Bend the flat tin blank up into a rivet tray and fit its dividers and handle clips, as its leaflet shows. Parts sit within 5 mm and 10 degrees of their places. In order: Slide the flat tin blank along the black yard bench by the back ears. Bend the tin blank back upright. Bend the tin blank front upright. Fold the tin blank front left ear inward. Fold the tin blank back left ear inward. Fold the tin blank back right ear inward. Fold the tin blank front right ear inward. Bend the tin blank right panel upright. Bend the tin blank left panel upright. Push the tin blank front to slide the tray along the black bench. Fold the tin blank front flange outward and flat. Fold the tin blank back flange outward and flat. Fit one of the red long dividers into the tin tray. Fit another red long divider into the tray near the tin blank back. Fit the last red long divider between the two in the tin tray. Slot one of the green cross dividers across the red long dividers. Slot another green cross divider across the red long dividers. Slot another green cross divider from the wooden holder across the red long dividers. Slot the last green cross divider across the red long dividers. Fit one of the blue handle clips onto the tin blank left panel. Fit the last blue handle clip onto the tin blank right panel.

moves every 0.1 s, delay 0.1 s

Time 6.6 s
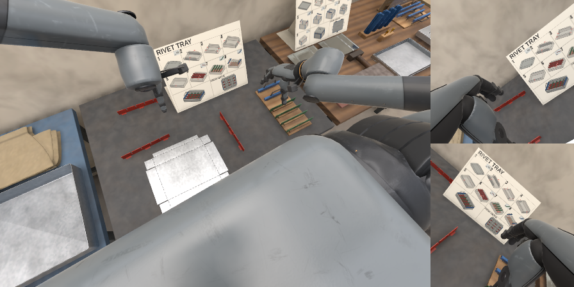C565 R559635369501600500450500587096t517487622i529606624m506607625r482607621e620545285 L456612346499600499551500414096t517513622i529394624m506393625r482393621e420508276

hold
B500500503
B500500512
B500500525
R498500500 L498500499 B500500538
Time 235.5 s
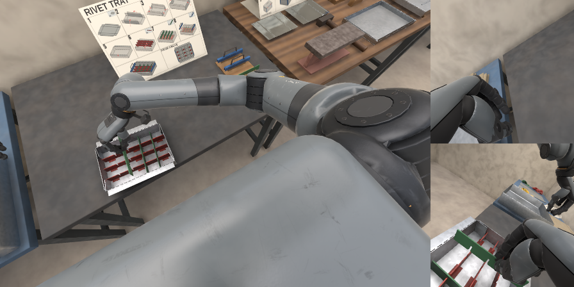C565 R425642314497598483414489450000t517541622i524553624m506552624r487542557e533586326 L344622301500600500572500431012t516468623i525439625m506439625r487460567e380544200

R500512500
R500510500
R500510500
R500511499
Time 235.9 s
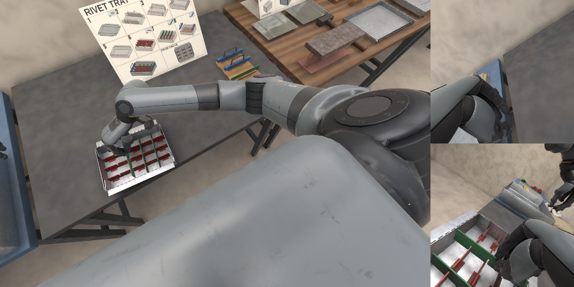C565 R425648314497598483414488450000t517541622i524553624m506552624r487542557e532588325 L344622301500600500572500431012t516468623i525439625m506439625r487460567e380544200

R501513500
R501513501
R501510500
R500506500
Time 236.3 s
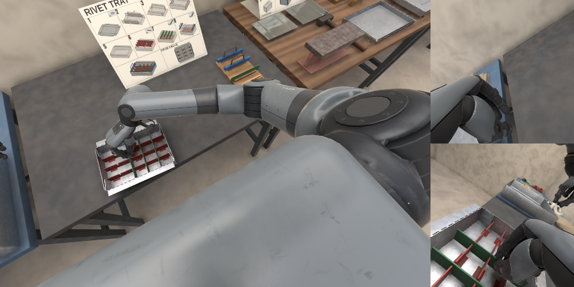C565 R425653314497598483414488450000t517541622i524553624m506551624r487542557e532589323 L344622301500600500572500431012t516468623i525439625m506439625r487460567e380544200

hold
R501503501
hold
Rt504526488i499484493m500487493r500501499
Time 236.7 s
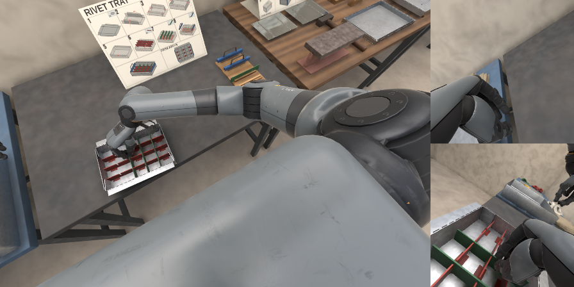C565 R425653314496598483414488450000t517541622i524553624m506551624r487542557e531589323 L344622301500600500572500431012t516468623i525439625m506439625r487460567e380544200

R501502500t501509497i500495498m500495498r500501500
R501501500t500499500i500501500m500501500r500499500
Rt500499500i500501500m500501500r500499501
Rt500499500i500502500m500502500
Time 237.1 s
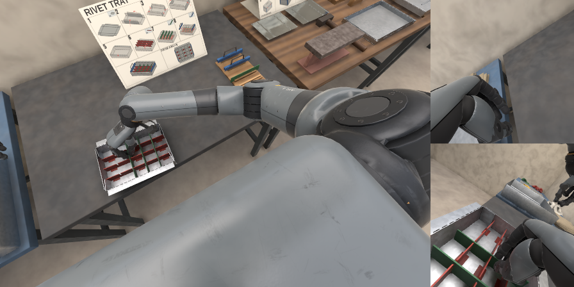C565 R425653314496598483414488450000t517539623i524555625m506553625r487542557e532589323 L344622301500600500572500431012t516468623i525439625m506439625r487460567e380544200

Rt500498500i500502500m500502500
R500500500t500495500i501506500m500507500r500500501
Rt500493500m500508500r500499505
R500498500t500496501m500506500r500499505
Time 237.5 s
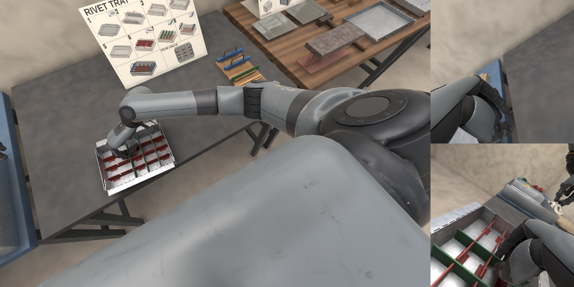C565 R426654314497598483414488450007t517535623i525559625m506558625r487542558e532589323 L344622301500600500572500431012t516468623i525439625m506439625r487460567e380544200

R500491500r500499506
R500482501r500499505
R502470502500503500500
R506463504500507499500t500498500i500502500m500502500r500500502
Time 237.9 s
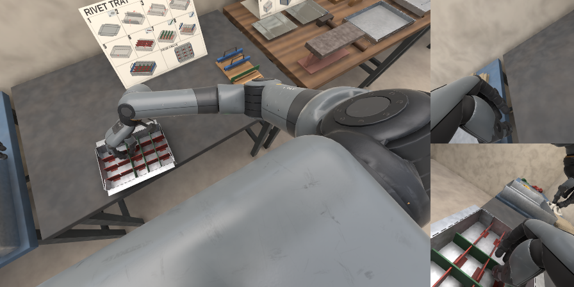C565 R426648314496598483414488450013t517532624i525562625m506562625r487540565e534588325 L344622301500600500572500431012t516468623i525439625m506439625r487460567e380544200

R519470515501510499500t500496500i500503500m500503500
R531481526501511499500t500497500i500503500e539492510
R538491533501511499500e543492507
R540497535500511499500e543493503
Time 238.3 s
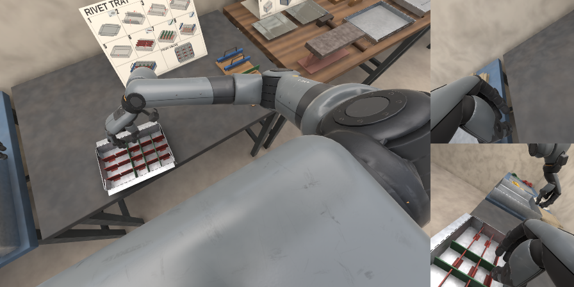C565 R435636322495599485407490464019t517529624i525564625m506565625r487540567e549584329 L344622301500600500572500431012t516468623i525439625m506439625r487460567e380544200

R540500534500512499500e542493500
R539499534501513499500
R540499534502514499500
R540499535501515499500
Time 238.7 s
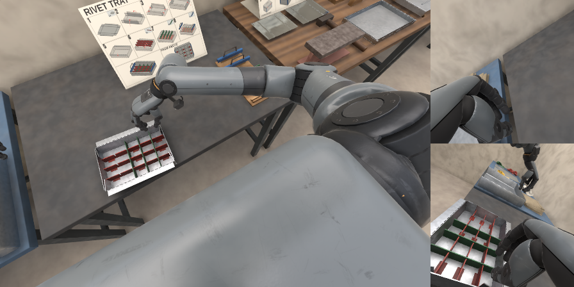C565 R452636337493599488402491482020t517529624i525565625m506565625r487540567e567581328 L344622301500600500572500431012t516468623i525439625m506439625r487460567e380544200

R540499535501515499500
R540499535501515499500
R540499534501515499500
R539499534501515499500
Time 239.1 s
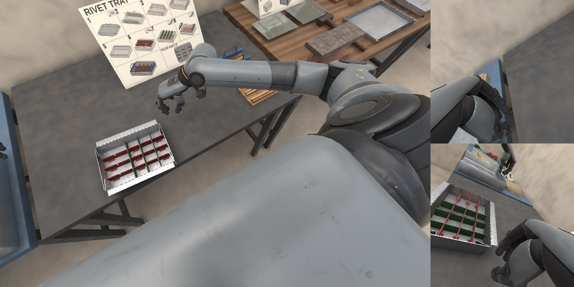C565 R470635352492599491400492504020t517529624i525565625m506565625r487540567e581576324 L344622301500600500572500431012t516468623i525439625m506439625r487460567e380544200

R539499534502515499500
R539500534502515499500
R540500534501515498500
R540499534501515498500
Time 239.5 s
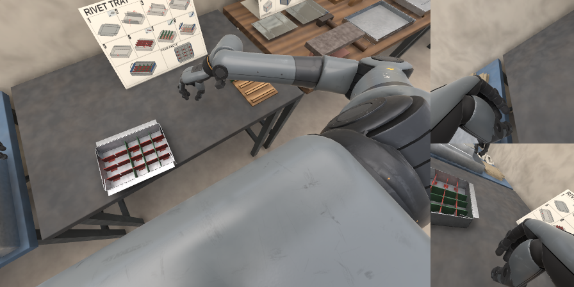C565 R487635367491600495404493526020t517529624i525565625m506565625r487540567e591570320 L344622301500600500572500431012t516468623i525439625m506439625r487460567e380544200

R539499534501515499500
R539499534501515499500
R540499535502515499500e511487495
R540499534502514499500
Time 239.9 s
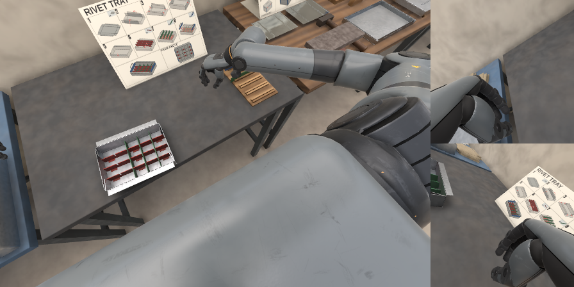C565 R505634382492600499412494547020t517529624i525565625m506565625r487540567e597565317 L344622301500600500572500431012t516468623i525439625m506439625r487460567e380544200

R539499535502514499500
R539499534501515499500 L500500500
R539499534501514499500
R539500534501513499500
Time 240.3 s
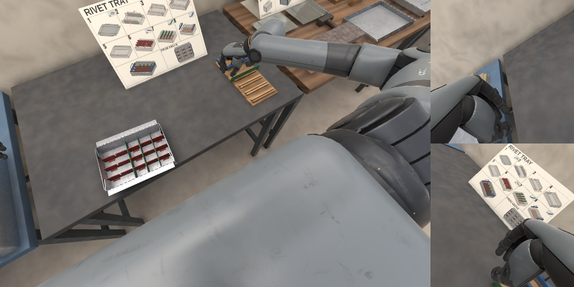C565 R522633397494600502424494565020t517529624i525565625m506565625r487540567e600562316 L344622301500600500572500431012t516468623i525439625m506439625r487460567e380544200

R539502533501513499500
R535504531502513499500
R523510521502510499500
R512514510501507499500
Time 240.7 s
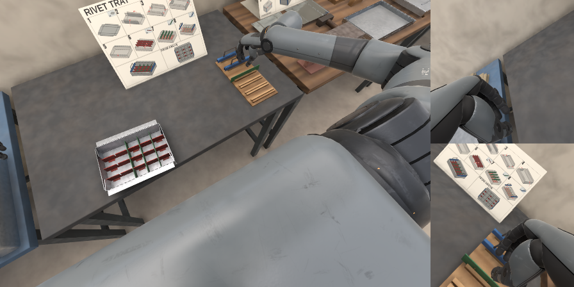C565 R538635411495600505438493578020t517529624i525565625m506565625r487540567e599563316 L344622301500600500572500431012t516468623i525439625m506439625r487460567e380544200

R504511503
hold
hold
R500499500
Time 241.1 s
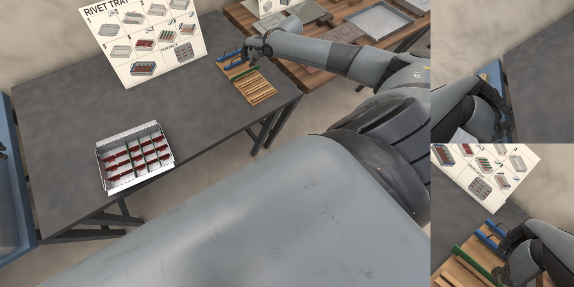C565 R539638412496600506441493581020t517529624i525565625m506565625r487540567e598565316 L344622301500600500572500431012t516468623i525439625m506439625r487460567e380544200

R501501500
R505506502500501500500
R508514504500502500500
R507520503500502500500
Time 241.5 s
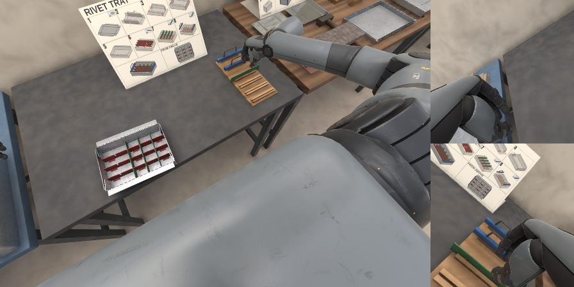C565 R541641413496600506442493581020t517529624i525565625m506565625r487540567e597567316 L344622301500600500572500431012t516468623i525439625m506439625r487460567e380544200

R503524502500502500500t500504500i500497500m500497500
R501522501t500506500i499495500m500495500
R500516500t500506500i499495500m500495500
R500508500t500506500i499494500m500495500
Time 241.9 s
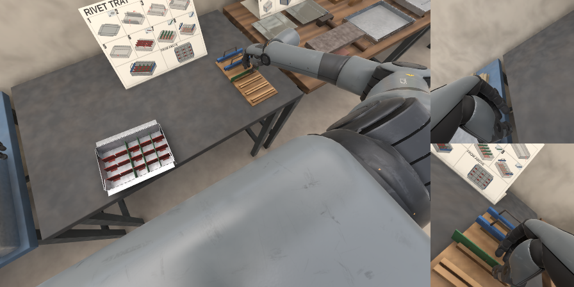C565 R542650414496600506444493582010t517534624i525561625m506561625r487540567e594572316 L344622301500600500572500431012t516468623i525439625m506439625r487460567e380544200

R500503500t500505500i499494500m500495500
Rt500505500i499494500m500495500
Rt500505500i499494500m500495500
Rt500502499i500498499m500499499
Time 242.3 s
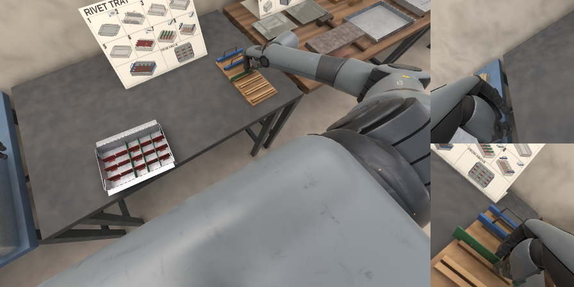C565 R542651414496600506444493582000t516539624i524555626m506555625r487540567e594572316 L344622301500600500572500431012t516468623i525439625m506439625r487460567e380544200

Rt502515494i499492496m500494496r500500499
Rt504529486i499485493m500488493r500500497
Rt506537479i498480490m500484491
R500498500r500500497
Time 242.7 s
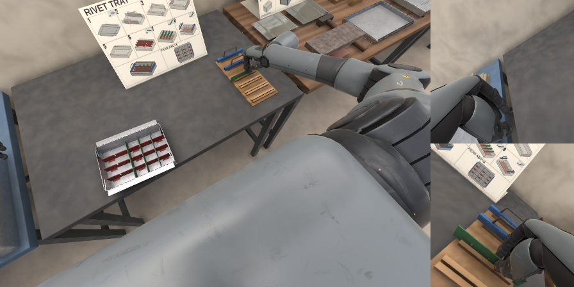C565 R542651414496600506444493582000t516541623i524554625m506553623r487540564e594572316 L344622301500600500572500431012t516468623i525439625m506439625r487460567e380544200

R500491500i498479490m500484491r500500497
R500482500500499500500r500500497
R499470499500497500500r500500497
R496462496500494500500
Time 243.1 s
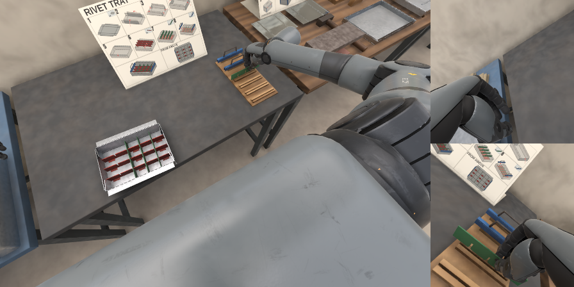C565 R542643413496600506442493581000t516542623i524554625m506554624r487540561e597568316 L344622301500600500572500431012t516468623i525439625m506439625r487460567e380544200

R483467486500491500500r500501497e510476501
R470479476500489500500
R462490470500489500500
R460498468500490500500r500501499
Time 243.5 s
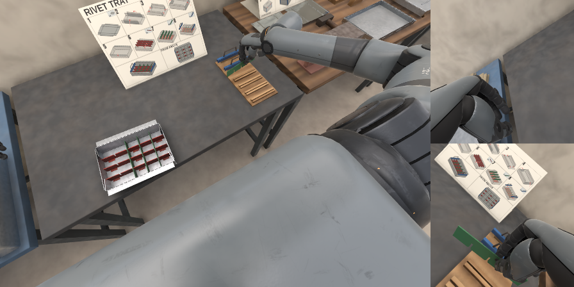C565 R531633405496600506431493572000t516542623i524554625m506554624r487541558e600561316 L344622301500600500572500431012t516468623i525439625m506439625r487460567e380544200

R459502467500490500500
R459502468500489500500
R458502467499488501500
R458501467500487501500
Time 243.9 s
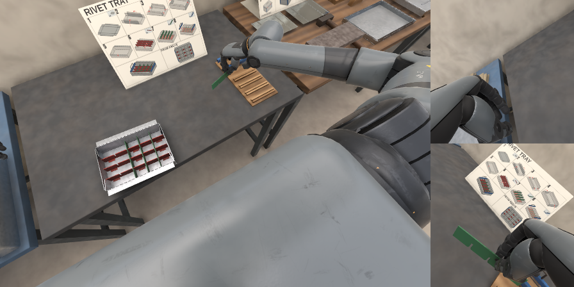C565 R513634391495600505420493560000t516542623i524554625m506554624r487542557e598565316 L344622301500600500572500431012t516468623i525439625m506439625r487460567e380544200

R459502467500486500500
R459501467500486500500
R459501467500487500500
R459501467500487501500
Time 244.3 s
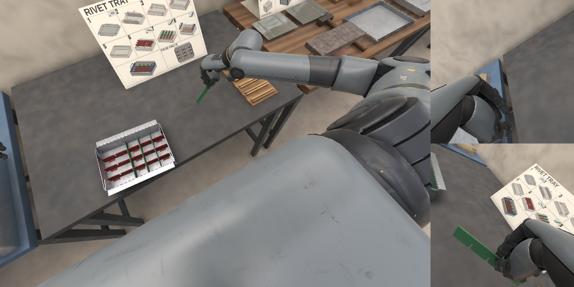C565 R495635376494600504410493542000t516542623i524554625m506554624r487542557e593570318 L344622301500600500572500431012t516468623i525439625m506439625r487460567e380544200

R460502467500487501500
R460502466500486500500
R459501466500486500500
R459501466500487500500
